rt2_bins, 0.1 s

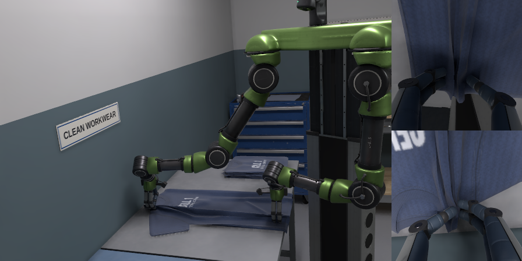R 394 -665 30, 1 -1 -100, 86 52 0, 0, tips 0 -8 141, 12 9 144, -12 9 145. L 99 -163 17, 1 0 -100, -86 -52 0, 37, tips 0 27 144, 12 -27 146, -12 -27 146. Base. Camera 1289 798 805, -61 -75 -25, -76 65 -9

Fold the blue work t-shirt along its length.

0 128 128 128 128 128 128 255 128 128 128 128 128 128 128 128 128 128 128 128 128 128 128 236 128 127 127 128 129 127 128 129 128 128 128 128
